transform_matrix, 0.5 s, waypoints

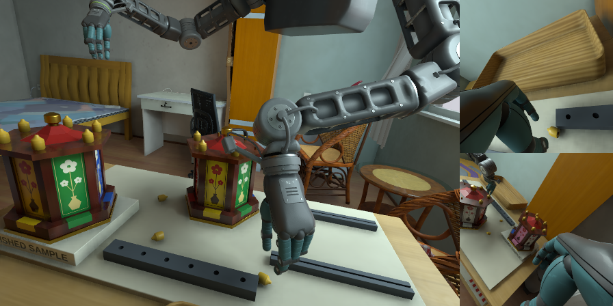R 571 -339 1146, 0 0 -100, 50 87 0, 63, tips 15 8 124, 23 86 125, 6 86 126, -10 40 66. L 463 376 852, -4 -9 -99, -34 -94 10, 18, tips 15 -24 124, 15 -70 126, 7 -43 74, -10 -40 66. Base. Camera 727 579 1143, -57 -75 -34, -81 58 8
right matrix: -0.867 0.498 0.000 0.571 0.498 0.867 0.001 -0.339 0.001 0.001 -1.000 1.146; gripper: 0.063; thumb: 0.015 0.008 0.124; index: 0.023 0.086 0.125; middle: 0.006 0.086 0.126; ring: -0.010 0.040 0.066
left matrix: 0.941 -0.335 -0.039 0.463 -0.338 -0.936 -0.095 0.376 -0.005 0.102 -0.995 0.852; gripper: 0.018; thumb: 0.015 -0.024 0.124; index: 0.015 -0.070 0.126; middle: 0.007 -0.043 0.074; ring: -0.010 -0.040 0.066
base: 0.000 0.000 0.000

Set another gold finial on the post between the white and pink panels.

right matrix: -0.867 0.498 0.000 0.571 0.498 0.867 0.002 -0.339 0.001 0.001 -1.000 1.145
left matrix: 0.937 -0.348 -0.036 0.473 -0.350 -0.932 -0.091 0.373 -0.003 0.098 -0.995 0.834; middle: 0.006 -0.043 0.074
